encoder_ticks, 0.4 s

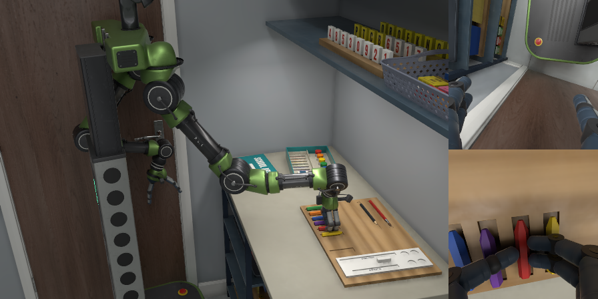R joints 28 31 66 32 -104 80, 593 -446 863, -3 -13 -99, -21 -97 14, 9, tips 0 -14 128, 12 13 130, -12 13 131. L joints 1 -48 125 0 -104 -1, 128 222 768, 21 0 -98, -98 0 -21, 126, tips 0 75 145, 12 -74 147, -12 -74 147. Torso joints 652. Base. Camera -239 -1712 1857, 30 86 -41, 94 -35 -4
2363,2398,2797,2411,867,2960,9,0,-14,128,12,13,130,-12,13,131,2057,1498,3470,2044,859,2038,126,0,75,145,12,-74,147,-12,-74,147,652,0,0,2048

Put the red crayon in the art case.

2363,2398,2793,2408,870,2958,6,0,-12,128,12,10,130,-12,10,130,2055,1498,3471,2045,858,2040,126,0,75,145,12,-74,147,-12,-74,147,652,0,0,2048
